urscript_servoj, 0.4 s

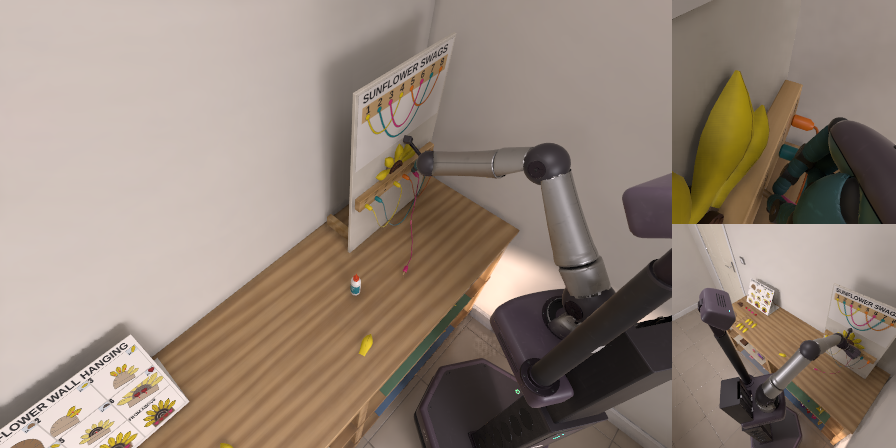R joints -16 49 16 75 109 -47 -43, 713 205 1079, 38 25 -89, 56 -83 0, 0, tips 16 41 122, 16 56 124, 6 44 64, -10 43 57, -22 41 52. Torso joints 802. Base. Camera -260 686 2096, 61 -12 -79, -20 -98 -1
servoj([-0.2762, 0.8601, 0.2806, 1.3168, 1.8983, -0.8133, -0.7511])
rq_move(255)
set_thumb([0.016, 0.041, 0.122])
set_index([0.016, 0.056, 0.124])
set_middle([0.006, 0.044, 0.064])
set_ring([-0.010, 0.043, 0.057])
set_little([-0.022, 0.041, 0.052])
set_torso([0.802])
set_base([0.000, 0.000, 0.0000])

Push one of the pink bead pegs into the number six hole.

servoj([-0.2827, 0.8746, 0.2842, 1.2966, 1.9009, -0.8191, -0.7581])
set_thumb([0.016, 0.043, 0.122])
set_index([0.017, 0.051, 0.123])
set_middle([0.006, 0.044, 0.068])
set_ring([-0.010, 0.041, 0.061])
set_little([-0.021, 0.040, 0.055])
set_base([0.000, 0.000, 0.0008])
